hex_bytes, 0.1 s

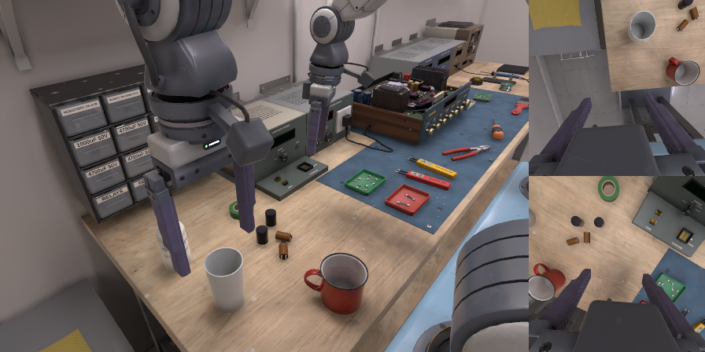R 104 334 670, -8 100 1, 37 2 93, 80. L -65 252 268, 0 100 0, 72 0 70, 80. Camera 1359, -2 53 85, 100 5 0

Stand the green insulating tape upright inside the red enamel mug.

9047E088F80A829770000800800800800800800000
